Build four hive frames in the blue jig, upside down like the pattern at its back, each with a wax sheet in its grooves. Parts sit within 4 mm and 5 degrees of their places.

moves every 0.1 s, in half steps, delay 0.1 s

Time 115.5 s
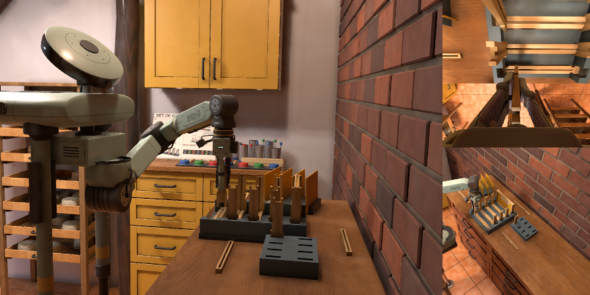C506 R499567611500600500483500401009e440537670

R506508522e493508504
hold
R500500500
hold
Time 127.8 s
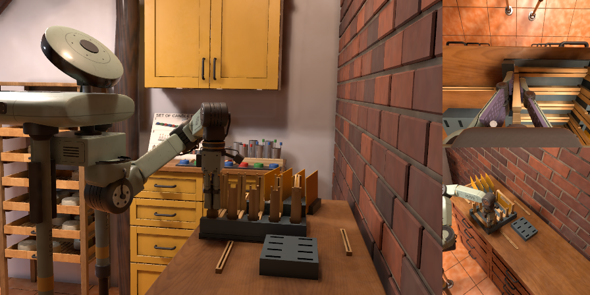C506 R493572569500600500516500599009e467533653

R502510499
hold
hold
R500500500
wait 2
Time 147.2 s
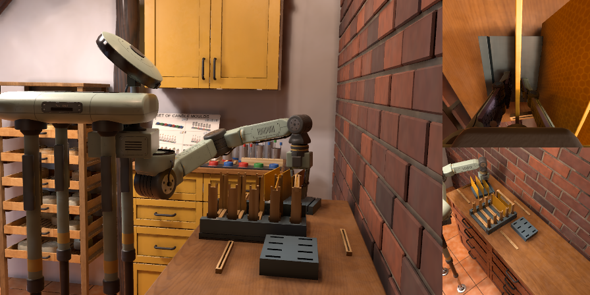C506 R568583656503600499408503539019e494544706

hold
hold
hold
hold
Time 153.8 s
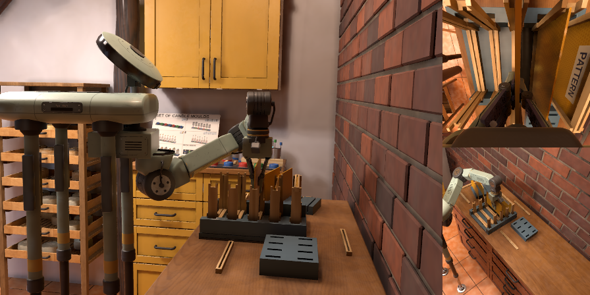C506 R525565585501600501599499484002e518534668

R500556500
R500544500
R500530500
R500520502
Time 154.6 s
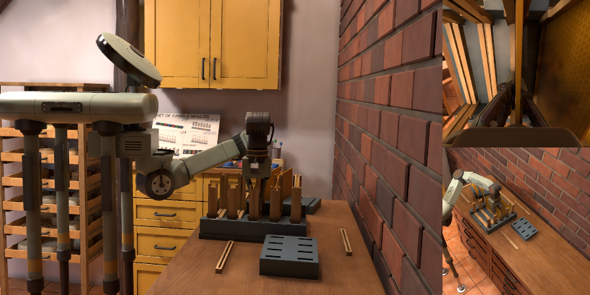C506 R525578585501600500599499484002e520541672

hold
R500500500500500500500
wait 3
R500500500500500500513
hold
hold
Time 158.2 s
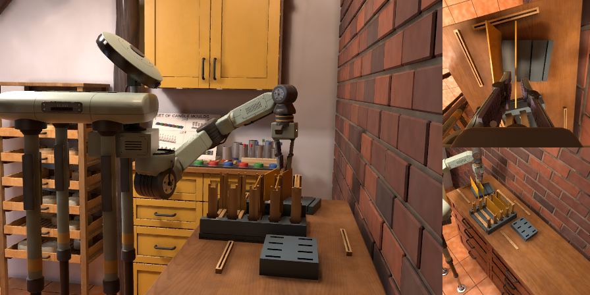C506 R554557655503600499592497461019e488535706

hold
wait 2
R502522500
R502546500
R502568500e480508515
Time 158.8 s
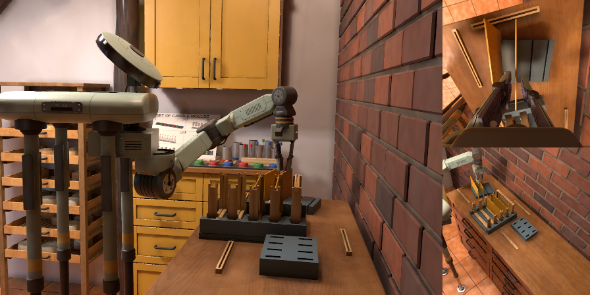C506 R554560655503600499592497461019e488536707

R504580499e476506516
R502578500500498498500
R502570500
R502550500
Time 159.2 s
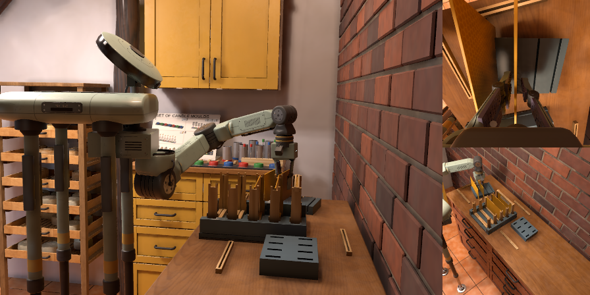C506 R555577655504600499592496461019e485539710

R502528500
R500512500
hold
hold
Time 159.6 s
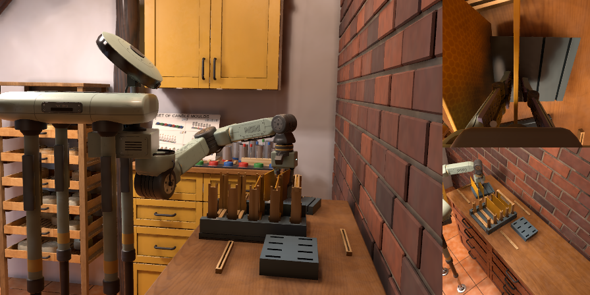C506 R555582655504600499592496461019e485543712

R500500500500500500481
hold
hold
hold
hold
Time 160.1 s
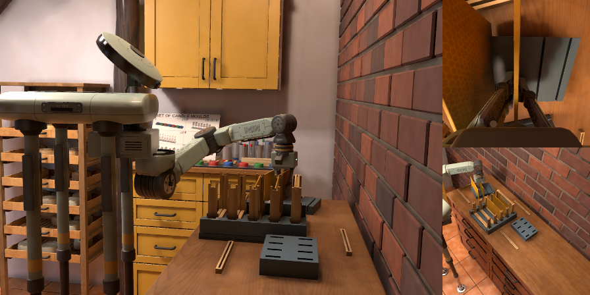C506 R555583655504600499592496461005e485543712

hold
hold
hold
R500496500
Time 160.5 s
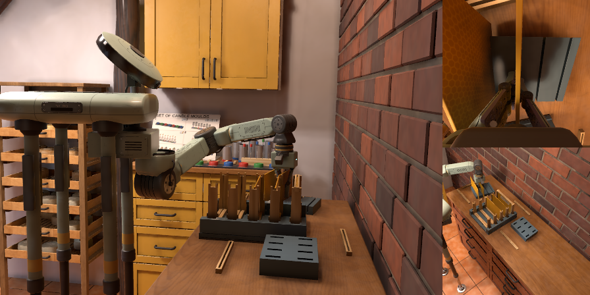C506 R555583655504600499592496461002e485543712

R500480500
R498462500
R498452500
R498452500
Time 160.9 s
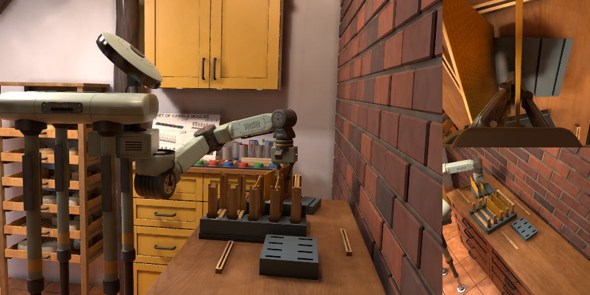C506 R555577655504600499592496461002e485541711

R498470500
hold
hold
R500500500
R500496498
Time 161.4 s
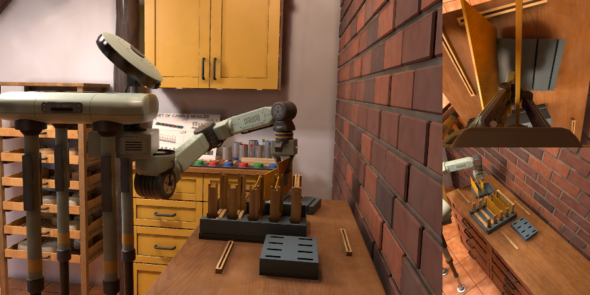C506 R554572655504600499592496461002e485538709

R492480489
R482460477
R469436461
R461418448500498502500
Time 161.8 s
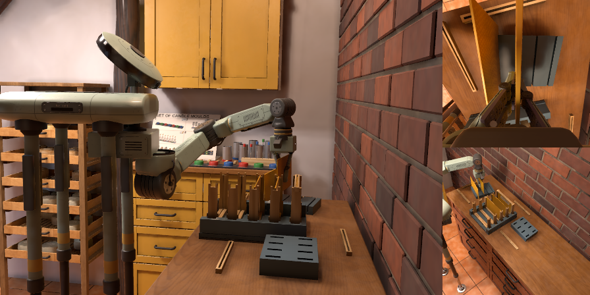C506 R553567653504600499592496461002e485536708

R453410437500494502500
R448414430500492502500
R445428424500492502500
R441438412498490502500e517462457
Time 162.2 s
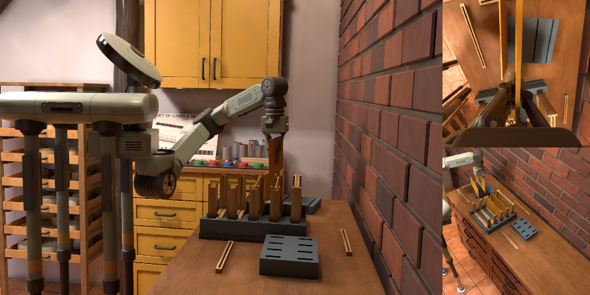C506 R543549639504600499594496465002e485524701

R437458403498488502500e529474457
R439478399501488504500e541484453
R436492395501490504500e552494447
R438502397498490502500e556502444
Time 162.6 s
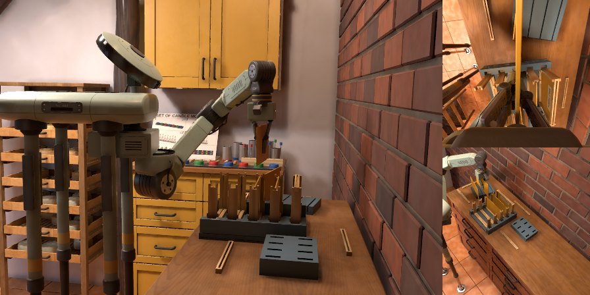C506 R529538618503600500596497473002e490517691

R440508396498490502500e559502438
R441514398498490502500e556502432
R451524415498492502500e543504442
R466532441498494502500e532510460
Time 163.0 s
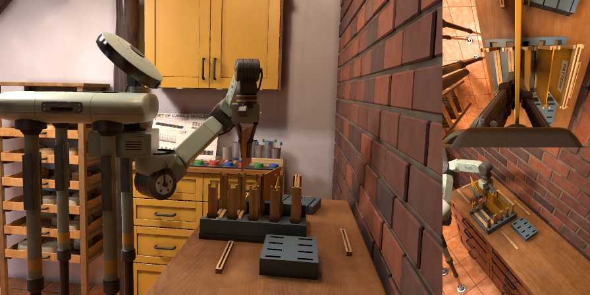C506 R515540596501600500598499480002e502516677

R483532468e533524478
R496528490e533534490
R500518500e522526498
hold
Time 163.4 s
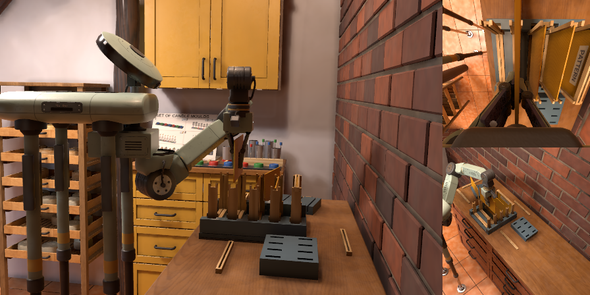C506 R510546587500600500599500483002e509520671

hold
hold
hold
R500502500
R498504498502500500500
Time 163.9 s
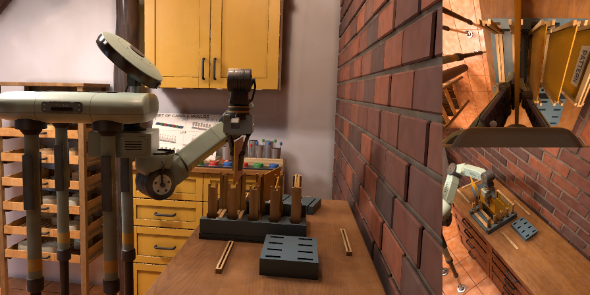C506 R510547587500600500599500483002e510522671

R500506498
R500506500
R500508500
R500508500
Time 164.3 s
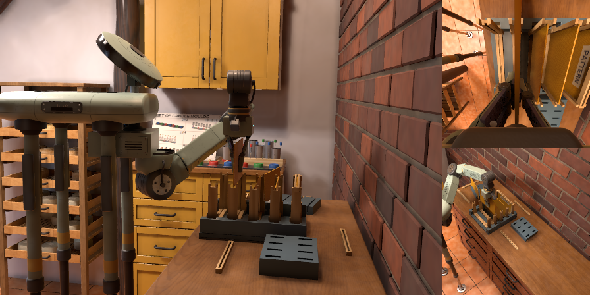C506 R510549587500600501599500483002e510522670

R500508500
R500508500
hold
hold
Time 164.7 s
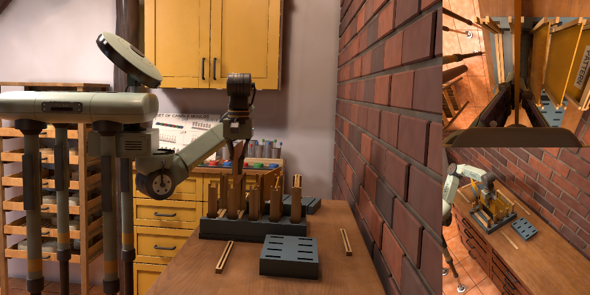C506 R510550587500600501599500483002e511523671

R500500500
hold
R500504500
R500520500
R500540500
R500558500
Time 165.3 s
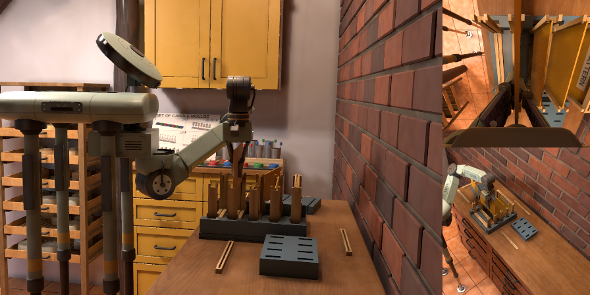C506 R510554587501600501599499483002e511523671

R500566500
R500568502
R500566502
R500558500
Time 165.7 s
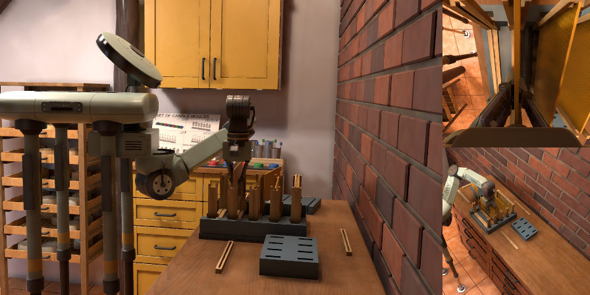C506 R510568587501600501599500483002e513529674

R500544498
R500530500
R500520500
R500508500
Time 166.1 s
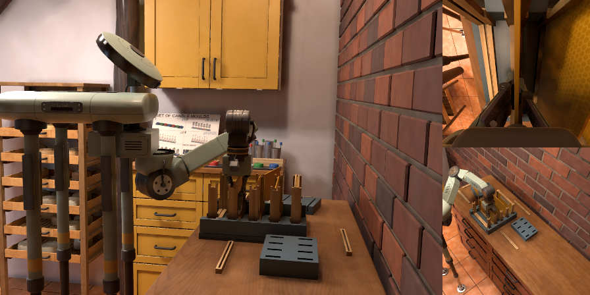C506 R510578587500600501599500483002e515533675

hold
hold
R500500500
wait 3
R500500500500500500513
hold
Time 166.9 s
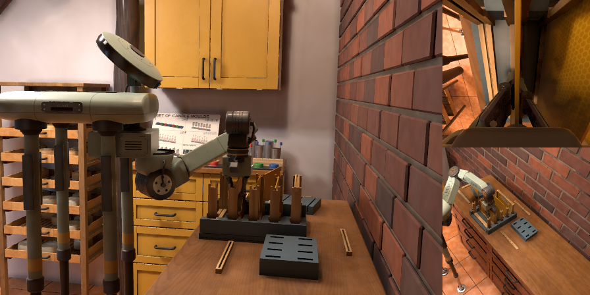C506 R510578587501600500599500483002e515534676

hold
hold
hold
hold
R500492502
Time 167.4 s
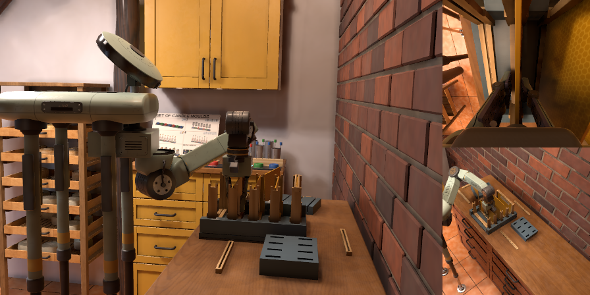C506 R510578587500600500599500483019e515534676

R500474510
R500450522
R504424534
R508406545500502500500
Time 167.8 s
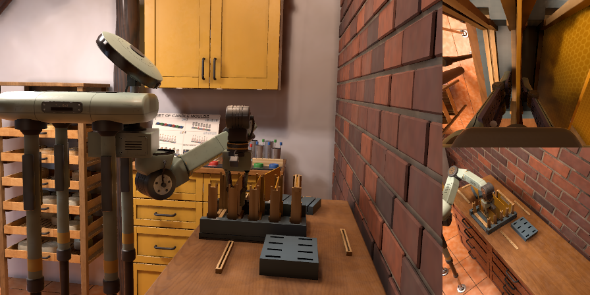C506 R510572590501600500599499483019e513532677

R516404558500506500500
R526416571500508500500
R540438585502510498500e471506543
R549464597502512498500e451502561
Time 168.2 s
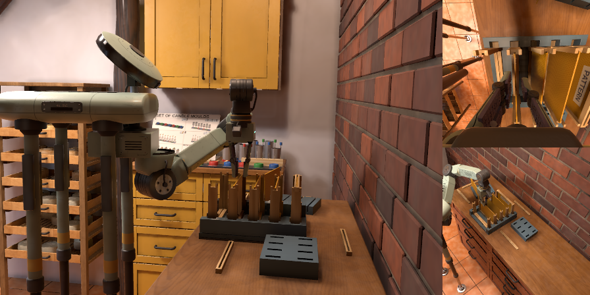C506 R514552602501600499598499480019e507530684

R552492603502512498500e437502571
R552510607502510498500e435510570
R552518607500510498500e441520562
R554522607500510498500e444520554
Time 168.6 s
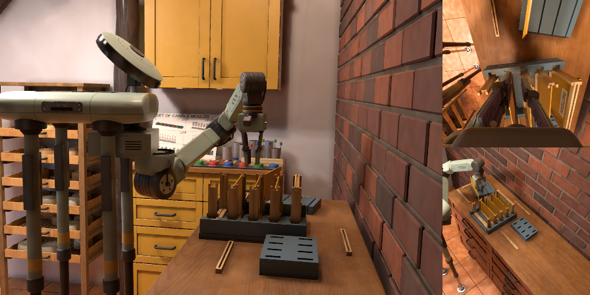C506 R525548624502600499596497471019e495532698

R553522603502510498500e434498543
R553522601502510498500e433486533
R547520589502508498500e456502526
R539520577e466502518
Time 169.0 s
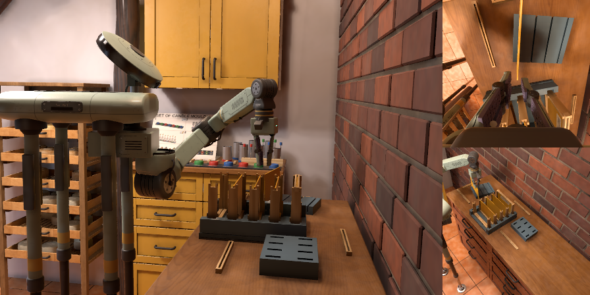C506 R536553647503600498593496464019e482533709

R527518554500502498500e469494511
R513512532e481496507
R504506513
R503502504502500500500
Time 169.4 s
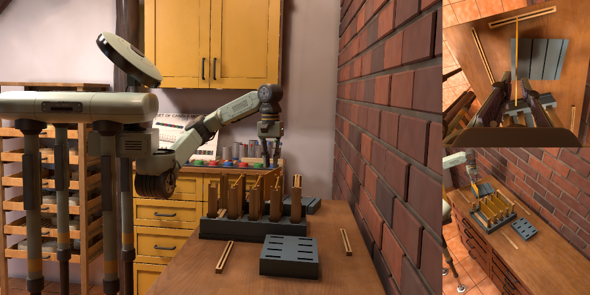C506 R542556660504600498592496462019e476533712

hold
hold
R500524498
R502548498
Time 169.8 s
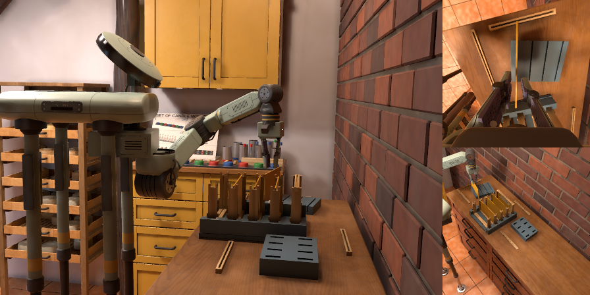C506 R543557660504600498592496462019e476533712

R504568499
R504578499
R504578499
R504570499500502500500
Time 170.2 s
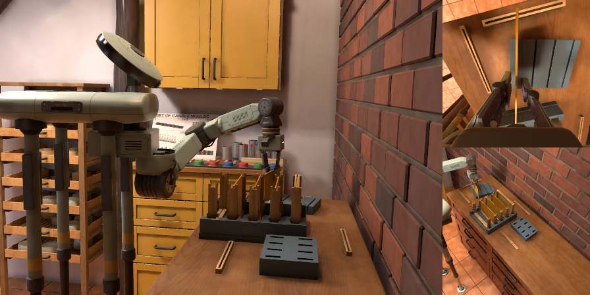C506 R543571660504600499592496462019e476540715

R502550500
R502530500
R500512500
hold
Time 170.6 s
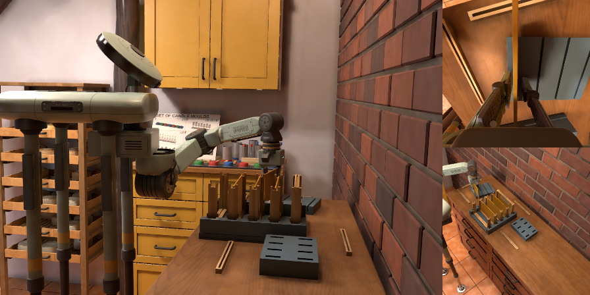C506 R544582660504600499592496461019e476546717

hold
R500500500500500500481
hold
hold
hold
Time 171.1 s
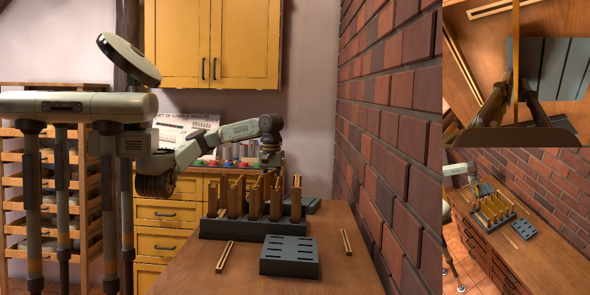C506 R544583660504600499592496461013e476546717

hold
hold
hold
hold
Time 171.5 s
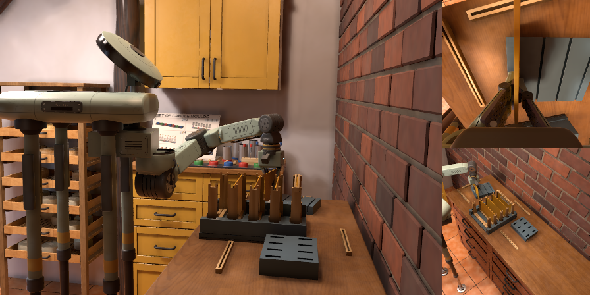C506 R544583660504600499592496461002e476546717

R500496500
R500480500
R498462500
R498452500
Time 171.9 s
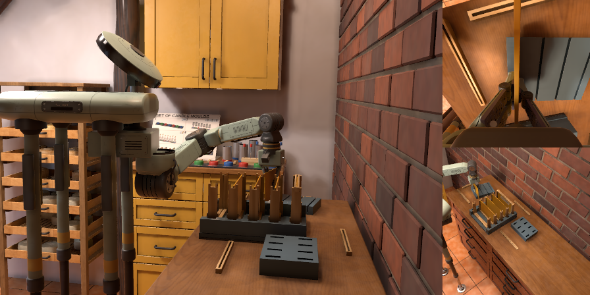C506 R544581660504600499592496461002e476545717

R498452500
R498468500
hold
hold
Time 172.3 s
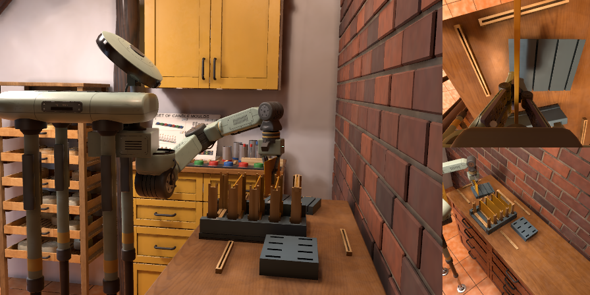C506 R543572660504600499592496461002e476541715

hold
hold
R491486485
R482468464
R470446442500498500500
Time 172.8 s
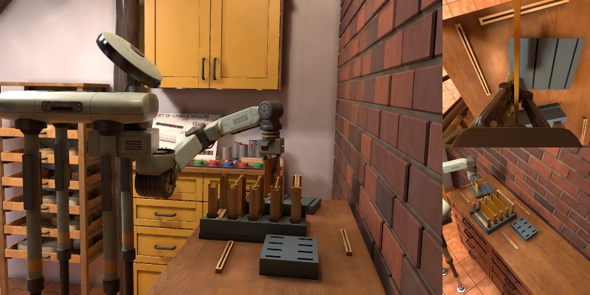C506 R543570659504600498592496461002e476540715

R462430427500496502500e509440466
R456422420500494502500
R456422416500492502500
R451430413498490502500
